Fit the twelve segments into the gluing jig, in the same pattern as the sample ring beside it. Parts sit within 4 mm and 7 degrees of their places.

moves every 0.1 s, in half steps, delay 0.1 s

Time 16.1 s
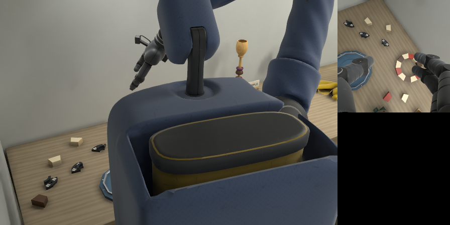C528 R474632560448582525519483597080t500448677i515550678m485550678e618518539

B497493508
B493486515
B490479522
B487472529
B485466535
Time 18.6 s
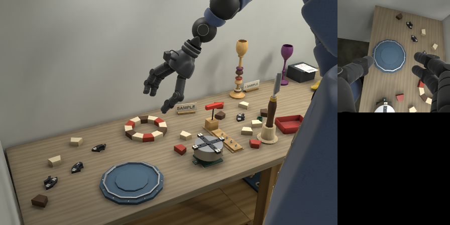C528 R494632517445582485452483586080t500448677i515550678m485550678e617518594

hold
hold
hold
R484498502500504500500t500506500i500494500m500494500
R463498506500510500500t500512500i500488500m500488500
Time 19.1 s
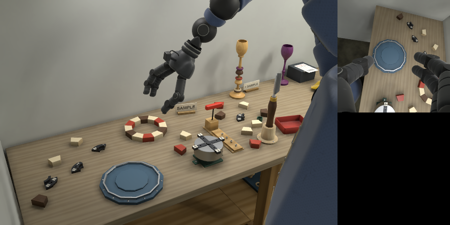C528 R493632517445582485452483586080t500448677i515550678m485550678e616518594

R440498509500516500500t500512500i500488500m500488500
R425498513499520502500t500504500i500497500m500497500e446492474
R411498519501522503500t500512498i500491499m500491499e434490467
R402496521501526503500t500504499i500497499m500497499e423494462
R395496522501528503500t500512497i500490498m500490498e415498459
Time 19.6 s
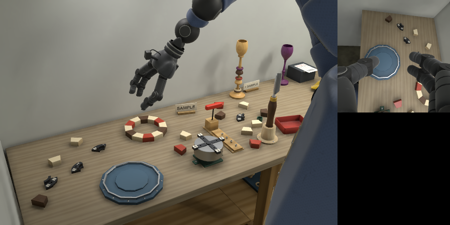C528 R477632521443582493465484592058t500460677i515540678m485540678e603516588

R393498521501528503500t500496501i500501501m500501501e414502457
R393496521501528503500i500502501m500502501e415504455
R395496522501528503500e416508453
R395496522501528503500e415512450
R395500522501528503500e413518450
